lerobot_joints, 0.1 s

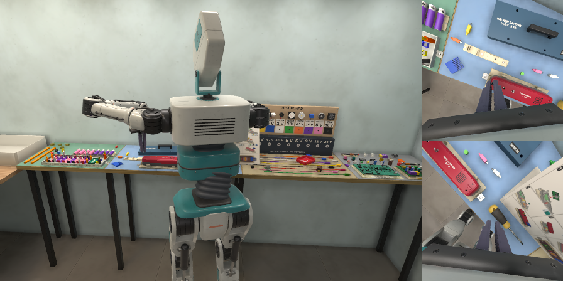R joints 81 18 -87 117 -98 94 -107, 325 -21 99, 0 0 -100, 43 -90 0, 12. L joints 101 59 -110 108 92 -78 62, 441 297 98, 1 1 -100, 25 -97 0, 7. Torso joints 382. Base. Camera -1049 264 712, 91 -23 -35, -24 -97 2
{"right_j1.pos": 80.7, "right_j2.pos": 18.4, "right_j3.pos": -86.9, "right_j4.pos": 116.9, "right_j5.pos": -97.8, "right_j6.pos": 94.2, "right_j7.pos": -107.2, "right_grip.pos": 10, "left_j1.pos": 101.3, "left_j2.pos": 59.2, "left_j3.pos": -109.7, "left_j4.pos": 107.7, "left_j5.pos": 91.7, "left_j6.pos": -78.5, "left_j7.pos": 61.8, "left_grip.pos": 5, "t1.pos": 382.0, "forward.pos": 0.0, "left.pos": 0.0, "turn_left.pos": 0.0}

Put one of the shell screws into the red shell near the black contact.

{"right_j1.pos": 80.7, "right_j2.pos": 18.4, "right_j3.pos": -86.9, "right_j4.pos": 116.9, "right_j5.pos": -97.9, "right_j6.pos": 94.3, "right_j7.pos": -107.2, "right_grip.pos": 10, "left_j1.pos": 100.2, "left_j2.pos": 59.8, "left_j3.pos": -110.0, "left_j4.pos": 109.5, "left_j5.pos": 90.8, "left_j6.pos": -77.7, "left_j7.pos": 63.2, "left_grip.pos": 3, "t1.pos": 382.0, "forward.pos": 0.0, "left.pos": 0.0, "turn_left.pos": 0.0}
